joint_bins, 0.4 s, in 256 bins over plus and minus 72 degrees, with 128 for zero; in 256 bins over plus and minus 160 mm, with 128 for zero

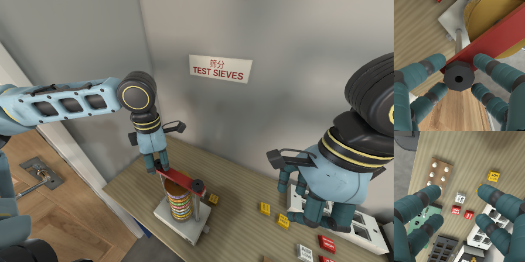R joints 132 50 -94 128 128 -96 72, 302 -138 335, 0 -1 -100, 99 11 0, 37, tips 19 -26 131, 19 26 131, -19 26 131, -19 -26 131. L joints 129 60 -106 126 116 -94 100, 353 199 284, -1 0 -100, -82 -58 0, 27, tips 19 22 131, 19 -22 131, -19 -21 131, -19 22 131. Torso joints 688. Base. Camera 137 22 602, 77 20 -61, 25 -97 0

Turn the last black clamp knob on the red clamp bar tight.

128 128 128 128 128 128 128 83 128 128 128 128 128 128 128 128 128 128 128 128 136 127 120 128 130 131 210 63 128 128 128 128 128 128 128 128 128 128 128 128 127 128 128 128
